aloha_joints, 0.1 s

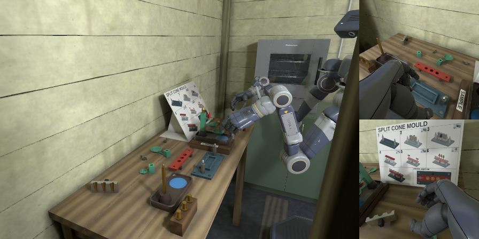R joints 16 32 6 99 43 -95 17, 529 -192 135, 6 70 -71, 100 -8 1, 37, tips 15 22 123, 21 72 125, 4 75 125, -12 77 122, -27 79 109. L joints 12 36 11 119 8 -107 39, 496 291 188, 42 -43 -80, -71 -70 0, 46, tips 15 -5 125, 15 -88 125, 6 -43 74, -10 -40 66, -21 -39 59. Torso joints 546. Base. Camera 358 1180 547, 36 -87 -34, -93 -37 -1
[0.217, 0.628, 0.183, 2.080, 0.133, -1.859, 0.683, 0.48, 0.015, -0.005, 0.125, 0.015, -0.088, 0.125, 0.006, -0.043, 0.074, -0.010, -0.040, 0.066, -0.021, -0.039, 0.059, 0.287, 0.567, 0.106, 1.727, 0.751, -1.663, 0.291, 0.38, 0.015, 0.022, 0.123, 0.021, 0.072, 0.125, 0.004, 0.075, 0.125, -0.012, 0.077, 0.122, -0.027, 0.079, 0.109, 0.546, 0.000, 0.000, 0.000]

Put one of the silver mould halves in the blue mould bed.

[0.189, 0.627, 0.160, 2.048, 0.204, -1.865, 0.617, 0.47, 0.015, -0.006, 0.125, 0.015, -0.088, 0.125, 0.006, -0.043, 0.075, -0.010, -0.040, 0.067, -0.021, -0.039, 0.059, 0.301, 0.579, 0.113, 1.705, 0.756, -1.666, 0.273, 0.44, 0.015, 0.017, 0.124, 0.021, 0.076, 0.126, 0.004, 0.077, 0.125, -0.012, 0.077, 0.122, -0.027, 0.079, 0.109, 0.546, 0.000, 0.000, 0.000]
